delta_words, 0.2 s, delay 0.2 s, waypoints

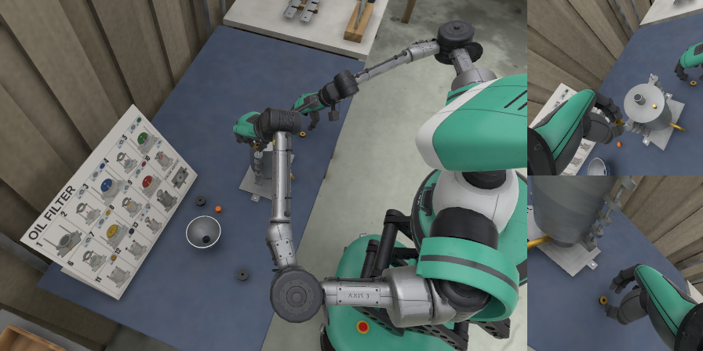R 124 985 791, 0 100 -1, -98 0 22, 28, tips 15 25 124, 24 68 125, 6 69 125, -10 40 66, -22 39 59. L -20 793 580, 0 100 -1, 62 -1 -79, 9, tips 15 -34 125, 24 -57 125, 6 -58 125, -10 -42 56, -22 -42 51. Base. Camera 1810, 0 85 52, 100 1 0

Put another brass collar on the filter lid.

R right 0 cw 1 close 1t500501500m500500500r500500499l500500500 L right 3 down 10 away 1 tipaway 0 close 9t498493498i499504499m501505498r500499500l500500500 B500500500
